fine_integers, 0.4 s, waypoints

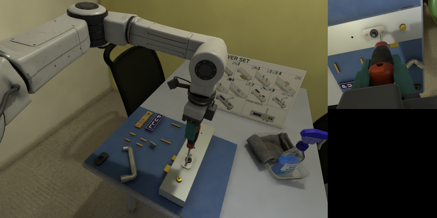R 530 -396 1014, 1 0 -100, -85 52 -1, 32. Base. Camera 165 -265 1415, 76 -8 -65, -5 -100 6
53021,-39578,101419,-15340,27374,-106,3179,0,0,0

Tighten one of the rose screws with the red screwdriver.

53220,-39589,100619,-9249,30041,-31,2235,6,13,8
